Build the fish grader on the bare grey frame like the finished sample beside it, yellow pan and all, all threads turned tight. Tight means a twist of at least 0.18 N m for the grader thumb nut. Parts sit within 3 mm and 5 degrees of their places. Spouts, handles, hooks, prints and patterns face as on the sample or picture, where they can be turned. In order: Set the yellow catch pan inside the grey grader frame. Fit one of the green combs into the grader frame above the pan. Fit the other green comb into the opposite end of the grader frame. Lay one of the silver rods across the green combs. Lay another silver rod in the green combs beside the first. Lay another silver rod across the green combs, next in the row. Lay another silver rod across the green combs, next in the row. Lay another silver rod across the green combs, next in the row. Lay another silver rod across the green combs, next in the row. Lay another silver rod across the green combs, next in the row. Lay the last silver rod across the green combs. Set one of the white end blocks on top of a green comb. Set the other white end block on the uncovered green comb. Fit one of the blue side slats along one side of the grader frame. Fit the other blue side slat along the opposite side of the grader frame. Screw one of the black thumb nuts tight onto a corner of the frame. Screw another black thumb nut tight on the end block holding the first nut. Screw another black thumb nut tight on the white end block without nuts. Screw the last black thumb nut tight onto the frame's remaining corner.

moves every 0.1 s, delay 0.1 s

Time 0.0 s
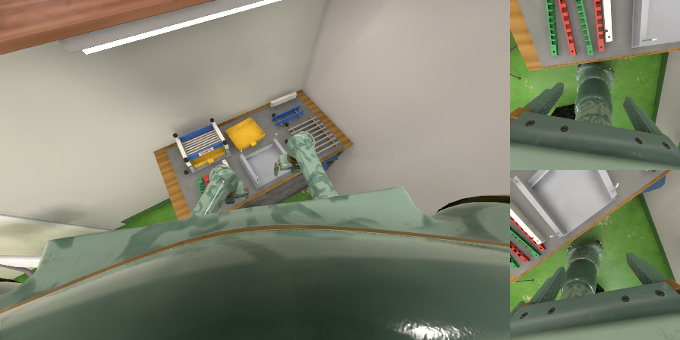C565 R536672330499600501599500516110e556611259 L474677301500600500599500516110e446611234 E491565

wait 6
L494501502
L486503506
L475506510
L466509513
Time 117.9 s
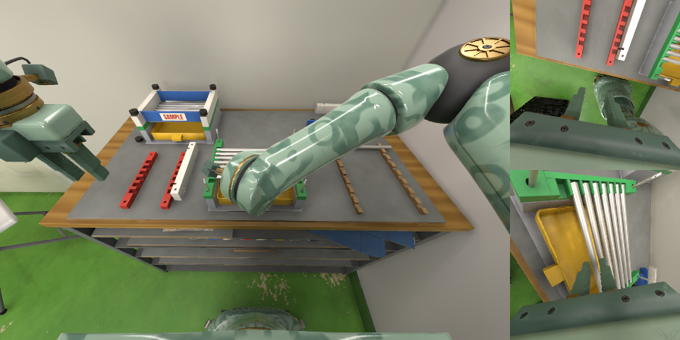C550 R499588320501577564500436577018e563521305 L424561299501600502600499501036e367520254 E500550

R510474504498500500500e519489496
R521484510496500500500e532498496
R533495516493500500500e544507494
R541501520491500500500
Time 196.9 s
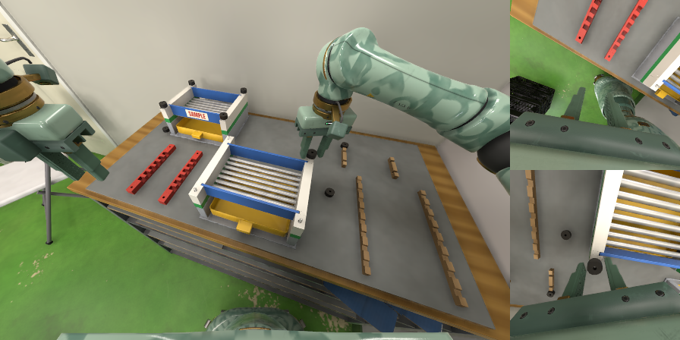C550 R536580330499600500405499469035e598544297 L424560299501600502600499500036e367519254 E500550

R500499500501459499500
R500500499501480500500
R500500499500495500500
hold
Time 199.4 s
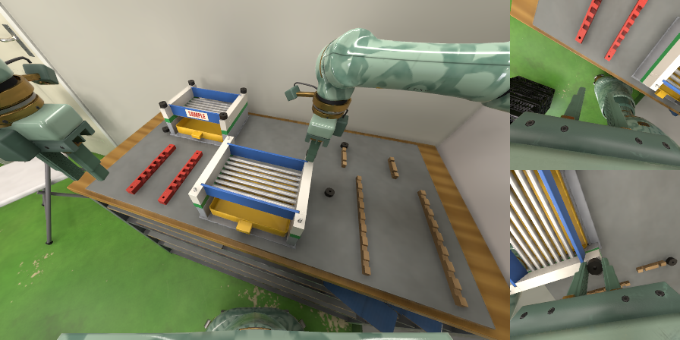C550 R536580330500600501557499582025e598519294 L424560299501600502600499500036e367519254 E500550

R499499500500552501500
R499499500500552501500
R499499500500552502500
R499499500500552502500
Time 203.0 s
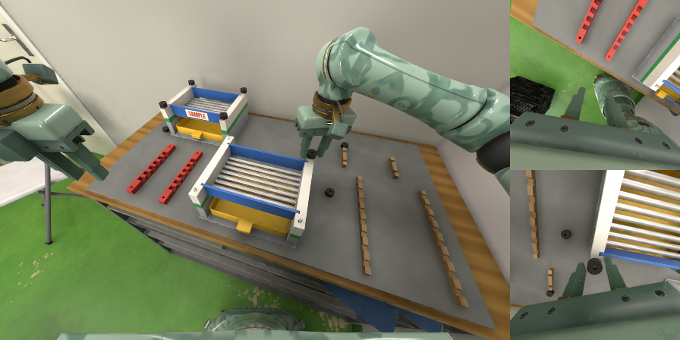C550 R536580330499600500405499469035e598544297 L424560299501600502600499500036e367519254 E500550

R500499499501448500500
R500500500501452499500e498506500
R500500500500470499500
hold
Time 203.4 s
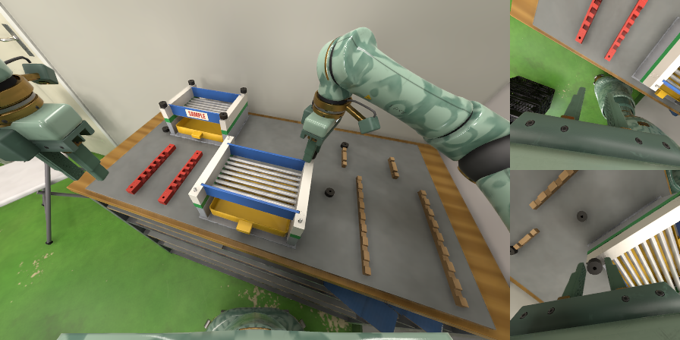C550 R536580330499600501449501414035e596548297 L424560299501600502600499500036e367519254 E500550

R500500499500499500500
R500500500500500500483
hold
hold
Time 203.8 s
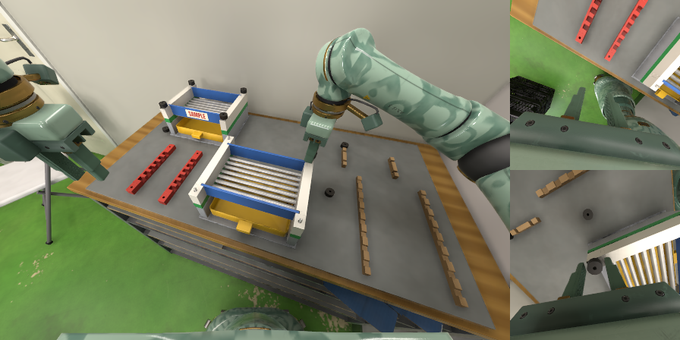C550 R535580330499600500453500412026e596548297 L424560299501600502600499500036e367519254 E500550

hold
R500499499501504500500
R500499499500524500500
R500499499500544501504
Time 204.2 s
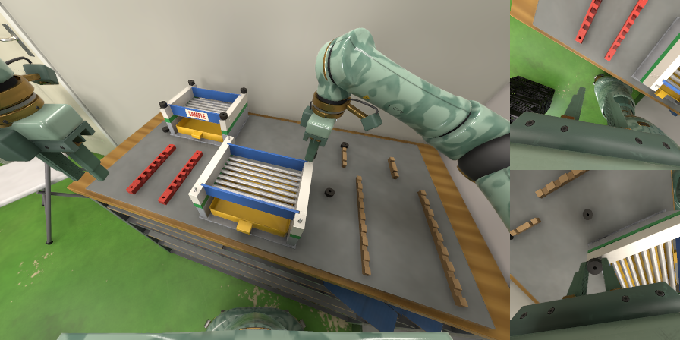C550 R535580330499600500447500415025e597546297 L424560299501600502600499500036e367519254 E500550

R500499499500554501500
R500499499500556500500
R500499499499556500500
R500499499499557501500
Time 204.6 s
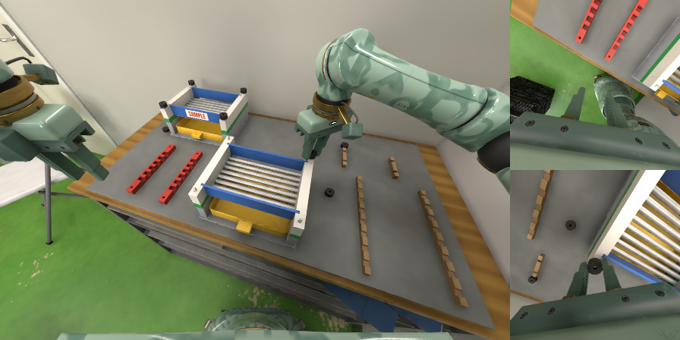C550 R535580330500600501403500476026e599538296 L424560299501600502600499500036e367519254 E500550

R500499499500557501500
R500499499500553501500
R500499499499535501500
R500499500
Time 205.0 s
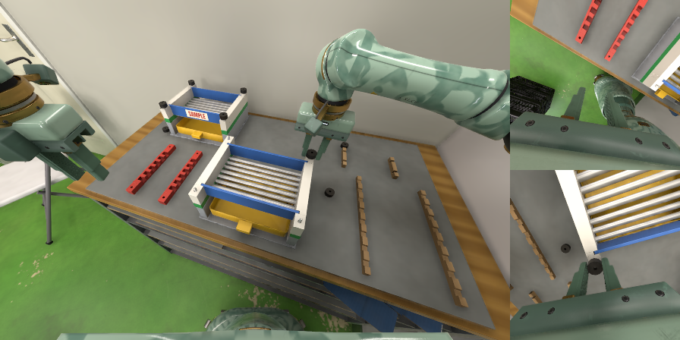C550 R536580330499600501413499549026e600532296 L424560299501600502600499500036e367519254 E500550

R500499500500504500500
hold
hold
hold
hold
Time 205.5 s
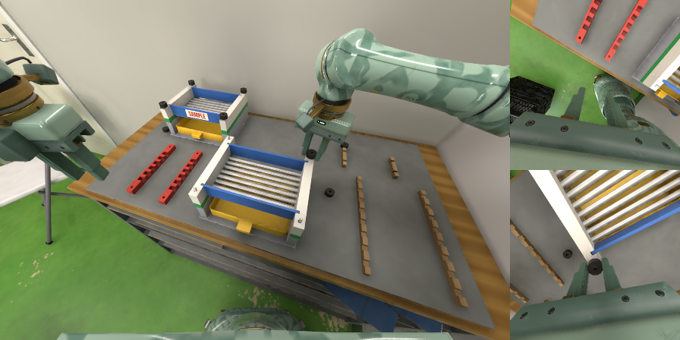C550 R536580330499600501416499554025e599532296 L424560299501600502600499500036e367519254 E500550

hold
hold
R500500500
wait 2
R500500500500520500500
R500500500500537501500
R499500500500528501500
R499499500500512501500
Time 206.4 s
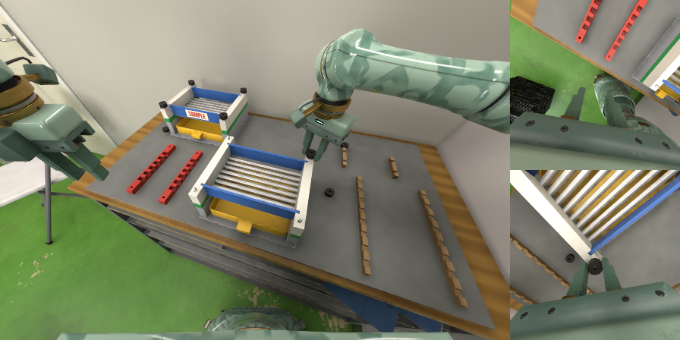C550 R536580330499600501436499577026e599529295 L424560299501600502600499500036e367519254 E500550

hold
hold
R499499500500502500511
hold
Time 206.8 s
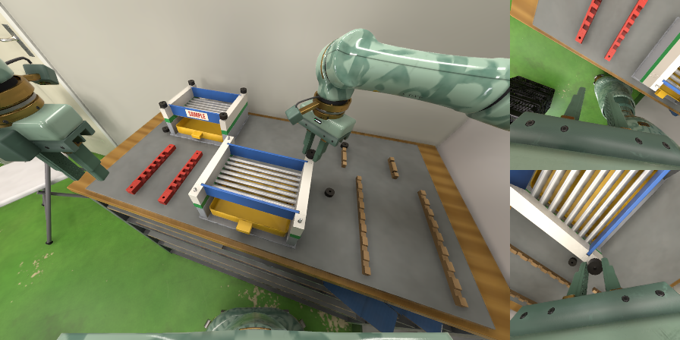C550 R536580330499600501439499579028e599529295 L424560299501600502600499500036e367519254 E500550

hold
hold
R501498499
R500491499
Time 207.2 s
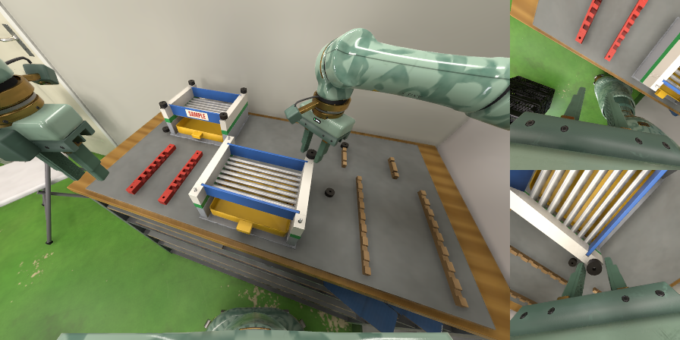C550 R535580330499600501440499580036e599528295 L424560299501600502600499500036e367519254 E500550

R500484499500499500500
R503479498500495500500
R506479496500490500503
R513487492500479500500
